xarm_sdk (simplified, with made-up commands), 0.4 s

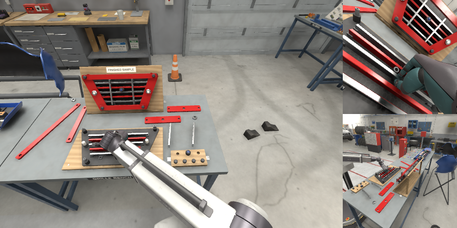R 534 445 26, -1 4 -100, 100 1 -1, 0, tips 16 41 121, 16 58 122, 7 32 72, -8 29 65, -17 31 57. Base. Head -3 47. Camera 31 167 803, 68 -4 -73, -5 -100 0
arm.set_servo_cartesian([533.8, 445.5, 25.9, -179.6, -2.3, 90.4])
arm.set_gripper_position(0)
arm.move_thumb(15.9, 40.7, 121.3)
arm.move_index(16.3, 58.4, 121.5)
arm.move_middle(6.7, 32.5, 71.5)
arm.move_ring(-7.6, 29.2, 65.1)
arm.move_little(-16.8, 30.9, 57.5)
base.move(0.0, 0.0, 0.0)
head.move(-3.0, 46.9)

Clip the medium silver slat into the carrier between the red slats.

arm.set_servo_cartesian([534.5, 445.5, 13.3, -179.4, -2.2, 90.3])
arm.move_thumb(22.0, 83.2, 91.5)
arm.move_index(25.2, 16.5, 95.6)
arm.move_middle(6.7, 32.1, 71.0)
arm.move_ring(-7.9, 29.8, 64.1)
arm.move_little(-15.8, 30.9, 57.5)
base.move(0.0, -0.1, 0.0)
